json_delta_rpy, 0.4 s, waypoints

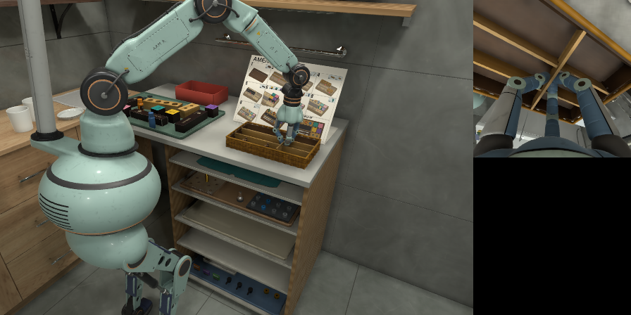R 390 -399 868, -2 3 -100, -4 -100 -3, 1, tips 0 -12 147, 7 4 146, -5 3 147. Base. Camera -613 -718 1390, 77 40 -50, 47 -88 2

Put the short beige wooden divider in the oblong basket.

{"arm": {"position": {"x": 0.0, "y": 0.0, "z": 0.1}, "grip": 0.06, "thumb": {"thumb_x": 0.0, "thumb_y": -3.5, "thumb_z": 0.3}, "index": {"index_x": 3.4, "index_y": 1.5, "index_z": 0.4}, "middle": {"middle_x": -3.4, "middle_y": 1.5, "middle_z": 0.4}}}
